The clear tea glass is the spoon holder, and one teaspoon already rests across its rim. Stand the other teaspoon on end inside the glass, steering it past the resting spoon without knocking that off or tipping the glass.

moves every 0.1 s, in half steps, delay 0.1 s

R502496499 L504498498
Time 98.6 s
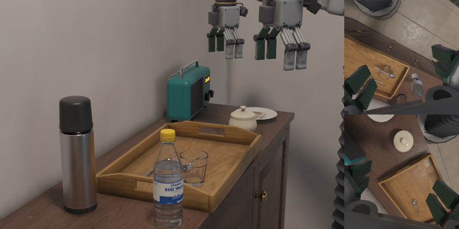C517 R541579673500600500534500406112e590537759 L559563560500600500533500406112e645521508

R499496494500504500500
R494498487502512499500
R486500476501524497500
R479502466500534496500
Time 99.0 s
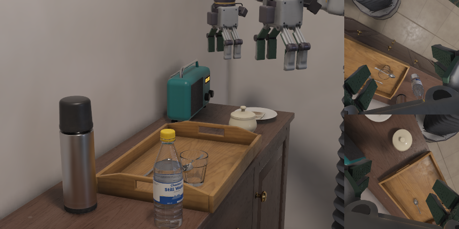C517 R540579670501600501526500403112e588536757 L559563560500600500533500406112e645521508

R473502458500538496500
R472504456502538495500
R471508454500538496500
R468510453500540496500
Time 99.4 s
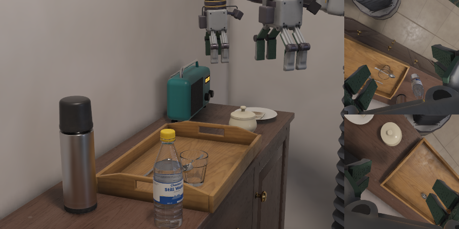C517 R533580661506600500498501400112e580536748 L559563560500600500533500406112e645521508

R468512453497540495500
R467512451497538495489
R467516451498538496500e473496449
R467518450498540496480e475496448
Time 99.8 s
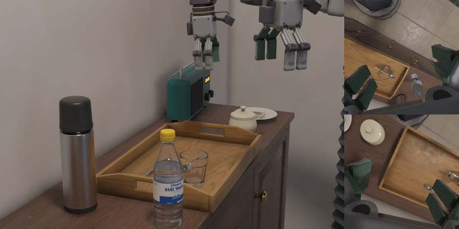C517 R526584651510599498470501405102e574536737 L559563560500600500533500406112e645521508

R465518450498540496500e473508444
R464520449496540497490e476508445
R464524449496538497500e477512444
R465526450496538497488e480514445
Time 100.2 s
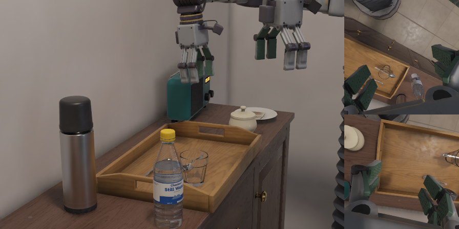C517 R518589640512599493443501418081e569537727 L559563559500600500533500406112e645521508

R465524450495538498500
R467528450495540498488
R467530450495540498500
R466530452495538498488 L503496501
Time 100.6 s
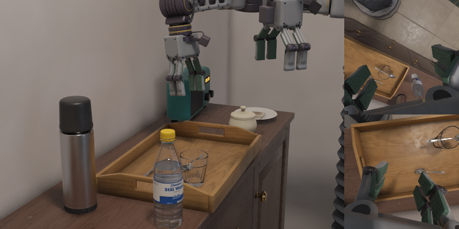C517 R510595629512598486422501437062e566540716 L559563559500600500533500406112e645521508

R466532454495538498500
R466532454495540498489
R466534454496540500500
R467534456494538501489
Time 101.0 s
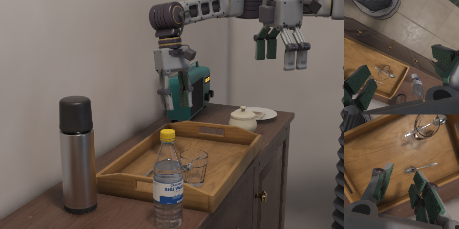C517 R502603619509598480408501462043e564543706 L559563560500600500533500406112e645520508

R470536457494538501500
R471538459494540501492
R472536460494540501500
R474538464494540501500
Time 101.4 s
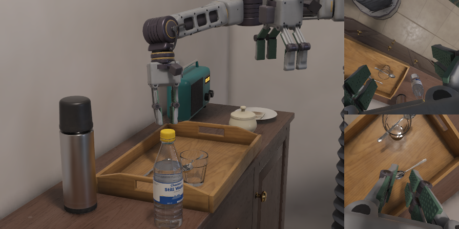C517 R495611610504597475401501489026e564548697 L559563559500600500533500406112e645520508

R474538466495538503500
R475538468495538503500
R476540469493540504500
R478540473493540504500
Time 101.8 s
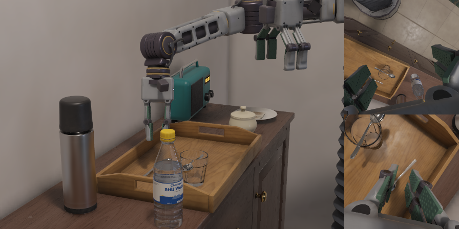C517 R489620602495596471402501518026e565552689 L559563559500600500533500406112e645520508

R481540476495540503500
R485538478495538504500
R487536482495536504500
R492532488495532504500
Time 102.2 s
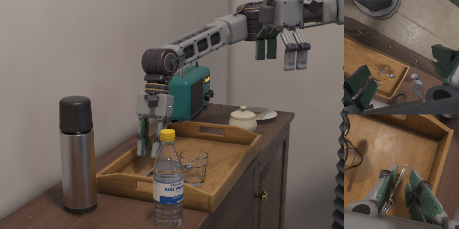C517 R485629597486594470410500545026e566556683 L559563559500600500533500406112e645520508

R494522492495524504500
R497516495497518504500
R499508498498512501500
R503502501
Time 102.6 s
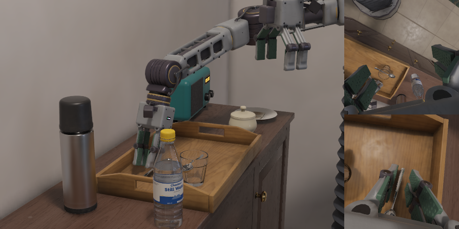C517 R484633595480594471418500557026e566558682 L559563559500600500533500406112e645520508

hold
hold
hold
hold
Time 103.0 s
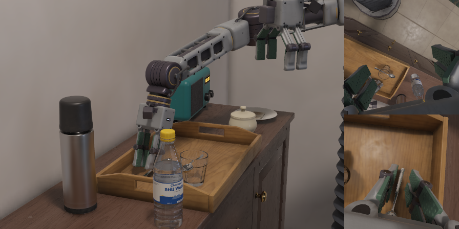C517 R484633595480594471418500557026e566558682 L559563559500600500533500406112e645520508

R504494503
R506492504
hold
R504494505
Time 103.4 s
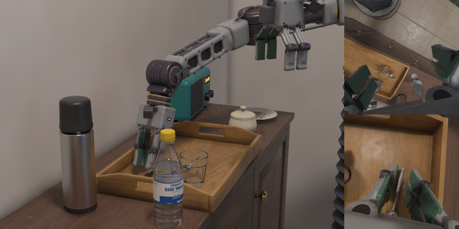C517 R484633595480594471418500557026e566558683 L559563559500600500533500406112e645520508

hold
hold
hold
R504498503
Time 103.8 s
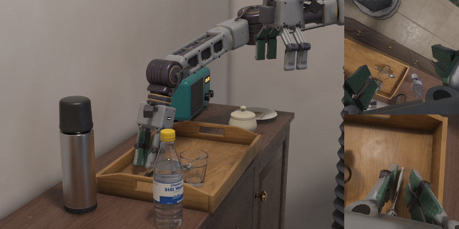C517 R484633596480594471418500557026e566557683 L559563559500600500533500406112e645520508

R506502504501500502500
R506504504
R504504505
R504506503
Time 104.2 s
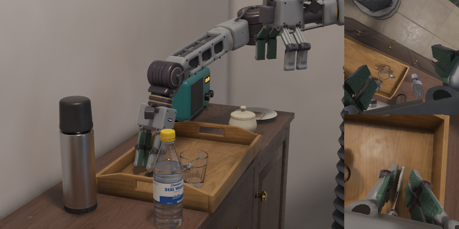C517 R485634596479594471418499557026e566558683 L559563559500600500533500406112e645520508

R504508503
R505508502
R504508503
R504508503
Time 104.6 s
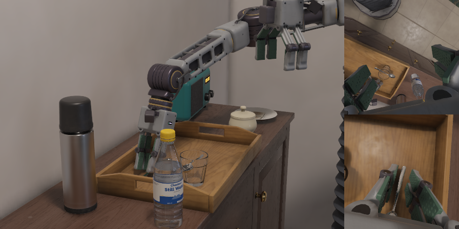C517 R485636596479594471418500557026e566559683 L559563559500600500533500406112e645520508

R504496503
hold
hold
hold
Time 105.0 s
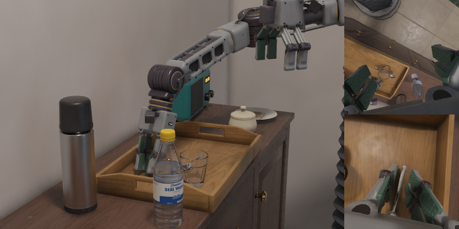C517 R485636596480594471418500557026e566559683 L559563559500600500533500406112e645520508

hold
hold
R503496501500500500474
hold
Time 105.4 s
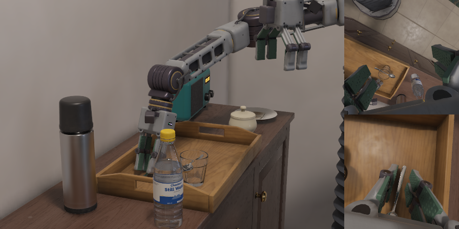C517 R485636596480594471418500557023e566559683 L559563559500600500533500406112e645520508

hold
hold
hold
hold
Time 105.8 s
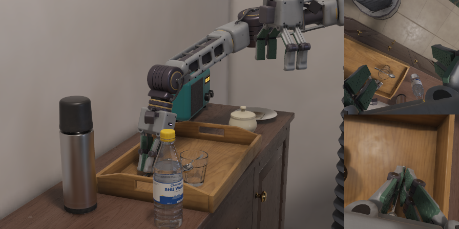C517 R485637596480594471418500557006e566559683 L559563559500600500533500406112e645520508

R503474501495504504500
R504452500491510509500
R508436498486518511500
R512436497482522513500
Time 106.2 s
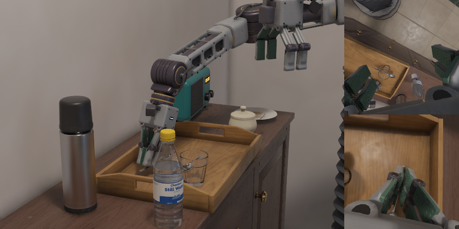C517 R485629596472591468422499563006e565555690 L559563559500600500533500406112e645520508

R513438494479524517500
R514444493480526519500
R518448491481526520500
R520452490483526520500
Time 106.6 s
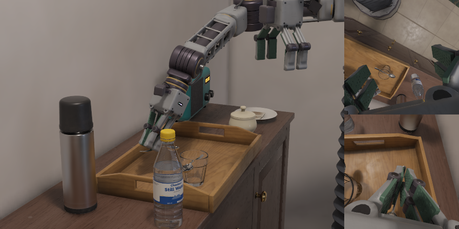C517 R488618594454581462436499576006e564548701 L559563559500600500533500406112e645520508

R522456489484526521500
R522460489485526520500
R523460489486526522500
R523460489487526524500
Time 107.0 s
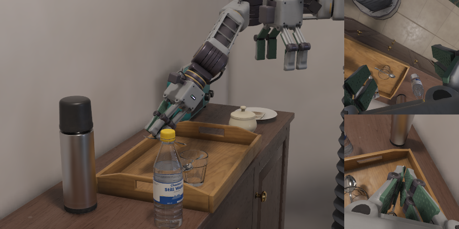C517 R492609592436568465451499587006e564546704 L559563559500600500533500406112e645520508

R523464489488526526500e498502479
R523466489490526525500e498506474
R523468489490526525500e499512465
R526474490492528524500e500518458
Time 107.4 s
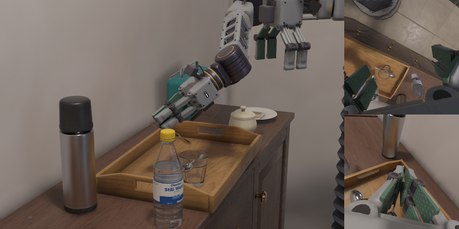C517 R497603590419553473468499595006e564547701 L559564559500600500533500406112e645521508

R523466489493528528500e500498445
R526476490495528527500e502488435
R525478488495526527500e503478425
R523478489497526526500e508480420
